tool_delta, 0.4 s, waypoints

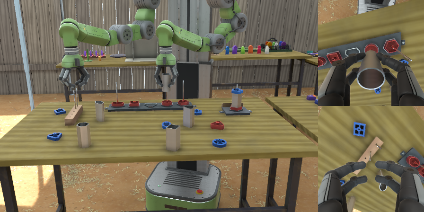R -383 339 1339, 0 100 0, 75 0 66, 19, tips 18 -18 131, 18 17 131, -18 17 131, -18 -16 130. L 30 358 1451, 0 100 0, 98 0 -21, 23, tips 19 19 146, 18 -20 145, -18 -18 146, -18 18 145. Base. Camera 478, 0 31 95, 100 2 0

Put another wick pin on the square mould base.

R501498503501500500499t500500499i500500500m500500500r500500500 L501500505500500500486t498486495i501521492m502519493r501481493
